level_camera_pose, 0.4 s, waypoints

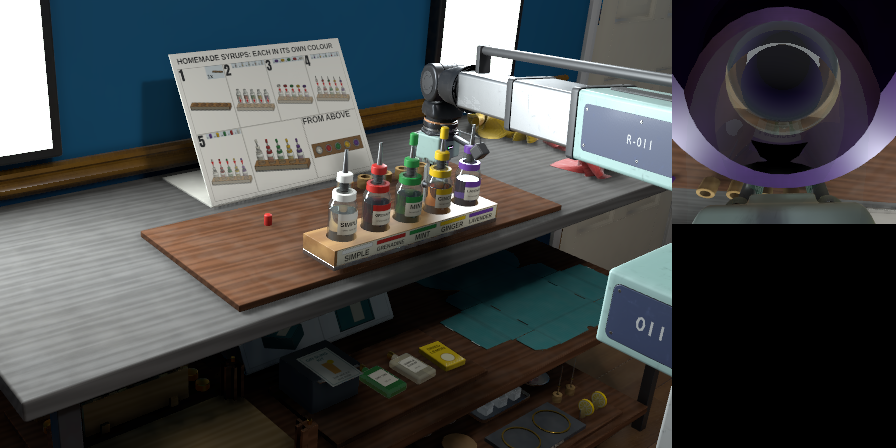R 216 556 1460, 0 100 0, -66 0 -75, 14. Base. Camera 588, 2 39 92, 100 -5 0
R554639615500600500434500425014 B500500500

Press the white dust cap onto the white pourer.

R554638615500600500434500425000
